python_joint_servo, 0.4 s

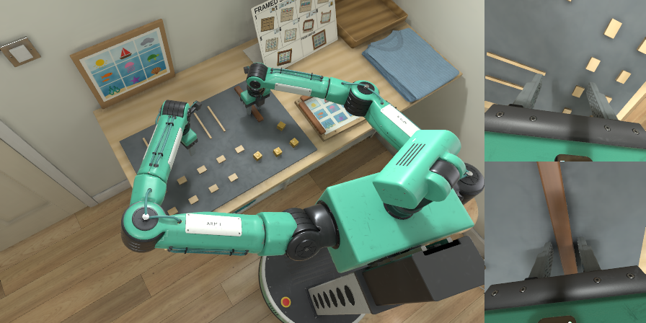R joints 83 -13 -87 48 82 -89 45, 656 172 26, 0 0 -100, 26 -97 0, 38. L joints -35 111 30 106 105 -79 -38, 511 483 129, 0 -1 -100, -89 -45 1, 70. Torso joints 553. Base. Camera -68 481 1188, 40 -15 -91, -29 -96 3
right.servo_j([1.453, -0.221, -1.525, 0.837, 1.436, -1.546, 0.793])
right.gripper.move(0.038)
left.servo_j([-0.612, 1.931, 0.520, 1.845, 1.830, -1.376, -0.657])
left.gripper.move(0.070)
torso.move(0.553)
base.move(0.000, 0.000, 0.000)

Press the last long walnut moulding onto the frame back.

right.servo_j([1.450, -0.223, -1.526, 0.833, 1.434, -1.544, 0.791])
right.gripper.move(0.015)
